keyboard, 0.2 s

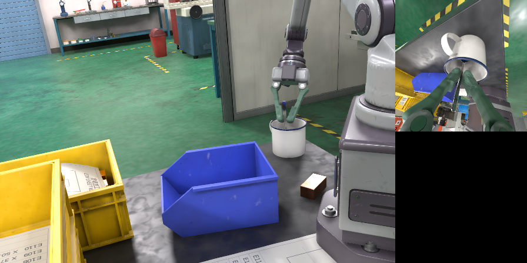R 183 335 876, -23 86 -45, 93 6 -37, 5. Camera 1208, -4 37 93, 99 11 0

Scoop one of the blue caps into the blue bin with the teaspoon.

> f2 x5
